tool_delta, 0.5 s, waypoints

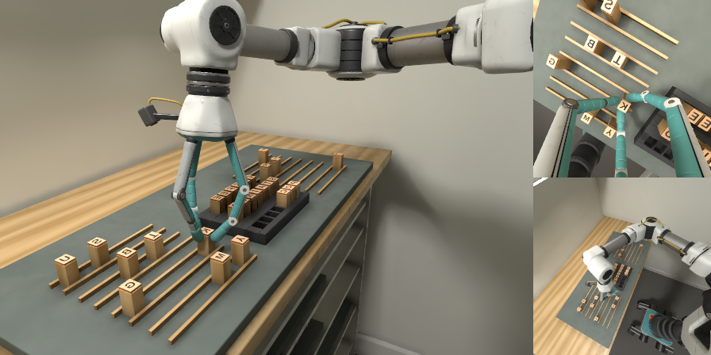R -97 281 494, -8 99 -14, 47 16 87, 15, tips 0 -10 198, 14 5 199, -16 6 200. Base. Camera 339, 0 36 93, 100 1 0

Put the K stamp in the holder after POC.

R490524440500500500485t500501500i492498497m508498497
